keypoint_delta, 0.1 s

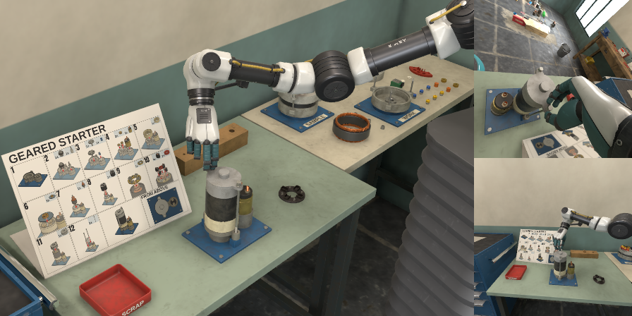R -23 901 1329, 0 100 0, 13 0 -99, 15, tips 15 32 124, 23 62 125, 6 62 125, -10 40 66, -22 39 60. Base. Camera 1107, 3 56 83, 100 -5 0

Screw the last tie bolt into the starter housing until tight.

R500500502501501490498500507t500504500i500495500m500496500r500500499l500500500 B500500500
